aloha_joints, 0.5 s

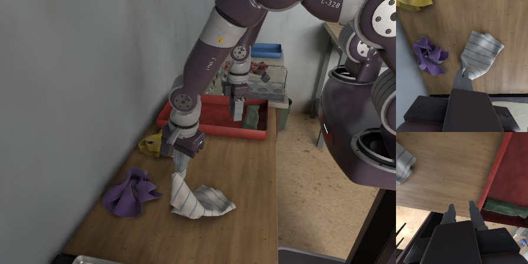R joints -7 25 29 108 0 18 -19, 395 -151 947, 0 0 -100, 43 -90 0, 35. L joints -2 31 32 87 12 23 -116, 493 154 946, 13 -9 -99, -95 29 -15, 3. Torso joints 783. Base. Camera 297 685 1419, 23 -81 -55, -97 -26 -2
[-0.040, 0.534, 0.556, 1.527, 0.209, 0.400, -2.019, 0.03, -0.114, 0.432, 0.500, 1.882, 0.002, 0.322, -0.335, 0.37, 0.783, 0.000, 0.000, 0.000]

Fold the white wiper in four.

[-0.001, 0.711, 0.515, 1.389, 0.022, 0.423, -1.849, 0.00, -0.114, 0.432, 0.500, 1.883, 0.002, 0.323, -0.335, 0.37, 0.783, 0.000, 0.000, 0.000]
